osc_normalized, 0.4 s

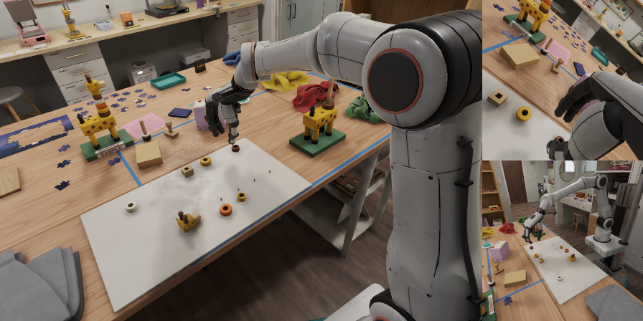R 715 -13 105, 3 0 -100, 99 17 3, 46, tips 21 33 177, 34 100 178, 9 101 178, -14 57 94, -30 56 84. Base. Camera 36 286 586, 69 -36 -63, -50 -86 -7

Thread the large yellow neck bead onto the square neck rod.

[0.097, 0.393, -0.198, 0.000, 0.000, 0.000, 0.32, 0.000, 0.000, 0.000, 0.000, 0.000, 0.000, 0.000, 0.000, 0.000, 0.000, 0.000, 0.000, 0.000, 0.000, 0.000, 0.000, 0.000, 0.000]
